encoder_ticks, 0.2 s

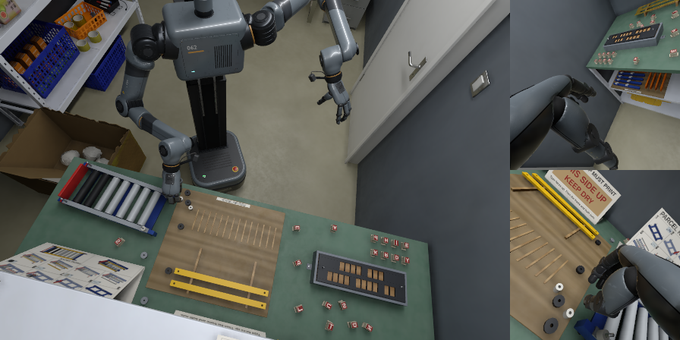R joints 5 32 -26 116 0 -83 57, 533 -247 135, 1 0 -100, 93 -38 1, 20, tips 17 29 123, 25 65 124, 6 66 125, -13 40 66. L joints 90 138 -98 128 -101 51 -140, 399 442 324, 0 0 -100, -90 -43 0, 96, tips 17 13 122, 29 -106 123, 6 -107 125, -18 -107 121. Torso joints 798. Base. Camera 951 -139 1178, -39 20 -90, 29 95 9
2101,2412,1757,3369,2046,1108,2698,20,17,29,123,25,65,124,6,66,125,-13,40,66,3067,3622,936,3506,900,2627,461,96,17,13,122,29,-106,123,6,-107,125,-18,-107,121,798,0,0,2048

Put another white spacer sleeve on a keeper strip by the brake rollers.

2149,2358,1735,3315,1990,1036,2782,21,17,28,123,25,65,124,6,65,125,-13,40,66,3067,3621,936,3505,901,2627,460,96,17,13,122,29,-106,123,6,-107,125,-18,-107,121,798,0,0,2048
